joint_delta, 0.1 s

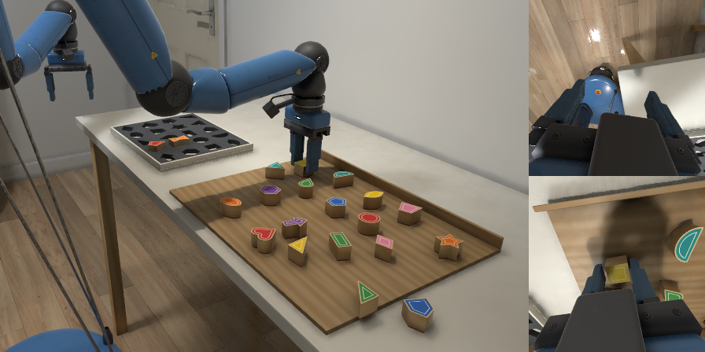R joints 8 19 80 0 -99 -2, 550 -281 35, 0 0 -100, -11 -99 0, 40. L joints 40 2 109 0 -111 20, 355 447 68, 0 0 -100, 87 -50 0, 94. Torso joints 710. Base. Camera -227 -974 462, 63 66 -41, 73 -68 2

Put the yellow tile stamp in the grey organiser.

R500500500500501500496 B500500500
